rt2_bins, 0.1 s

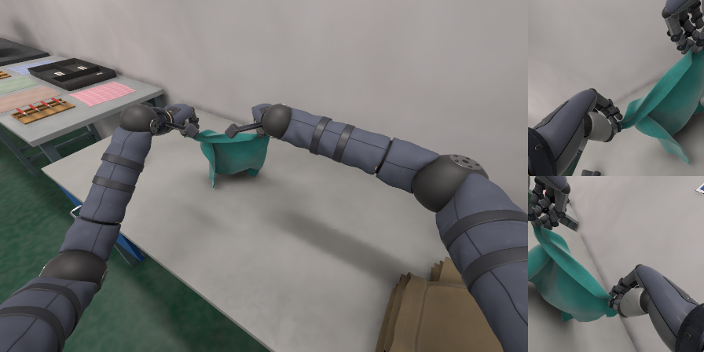R 742 9 1020, 45 1 -89, 87 25 44, 0, tips 16 38 125, 21 54 126, 3 53 125, -12 47 122, -28 49 110. L 742 218 1019, 44 -1 -90, -87 24 -43, 1, tips 13 -42 123, 21 -57 126, 4 -57 126, -12 -50 122, -27 -52 109. Base. Head 0 42. Camera 134 0 1387, 74 0 -67, 0 -100 0

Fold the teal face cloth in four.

0 123 122 121 128 130 128 255 128 128 128 128 128 128 128 128 128 128 128 128 128 128 128 122 122 121 128 132 128 255 128 128 128 128 128 128 128 128 128 128 128 128 128 128 128 128 128 128 128 128
